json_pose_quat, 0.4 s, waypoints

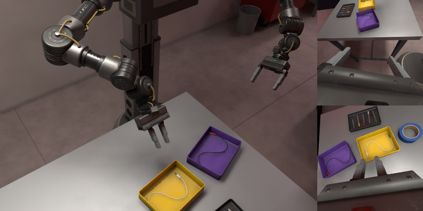R 603 -423 163, 64 -1 -77, -1 -100 0, 28. L 611 151 149, 16 -78 -61, -95 6 -32, 110. Base. Camera 1079 -846 995, -54 45 -71, 62 79 3
{"right": {"position": [0.603, -0.423, 0.163], "rotation": [0.001, 0.940, -0.007, 0.340], "gripper": 0.028}, "left": {"position": [0.611, 0.151, 0.149], "rotation": [0.205, 0.562, -0.698, 0.394], "gripper": 0.110}, "base": [0.000, 0.000, 0.000]}

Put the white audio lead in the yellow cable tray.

{"right": {"position": [0.576, -0.428, 0.182], "rotation": [0.011, 0.939, -0.033, 0.343], "gripper": 0.031}}
